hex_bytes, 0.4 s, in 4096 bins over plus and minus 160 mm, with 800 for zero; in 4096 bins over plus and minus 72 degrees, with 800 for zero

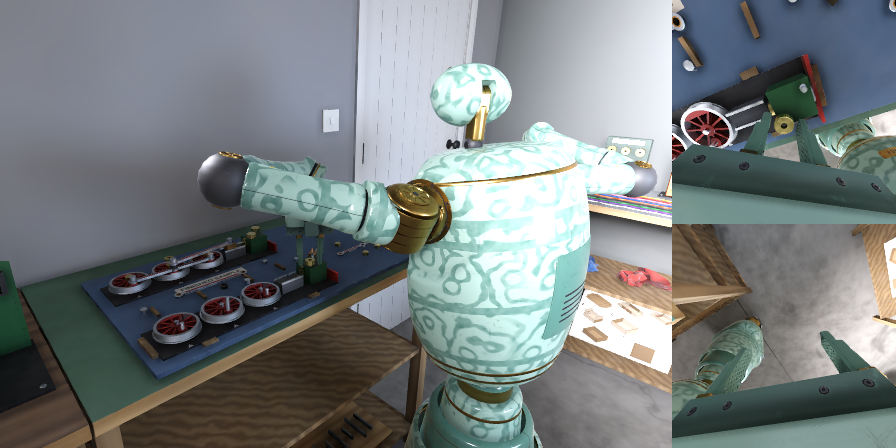R 623 376 1293, 0 100 2, 88 -1 48, 98. L -59 425 934, 0 100 0, 99 0 16, 35. Base. Camera 508, 0 33 94, 100 -1 0

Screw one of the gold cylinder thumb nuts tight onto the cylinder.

8008008008008008001CE7FF8018187FF80046DAE6800800800
